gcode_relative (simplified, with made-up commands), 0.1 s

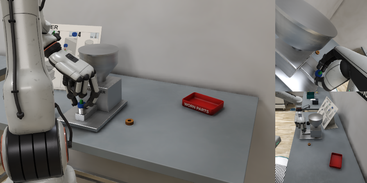R 423 288 86, 0 0 -100, 44 -90 0, 28, tips 22 40 177, 34 89 178, 9 89 178, -15 61 80, -31 59 72. Base. Camera -225 -498 566, 71 58 -40, 64 -77 1

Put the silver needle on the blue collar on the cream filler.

G91 G1 X0.0 Y0.0 Z0.0 A0.0 B0.0 C0.0 S34.0
M100 (ring) 0.0 0.1 2.5
M100 (little) 0.1 -0.8 2.0
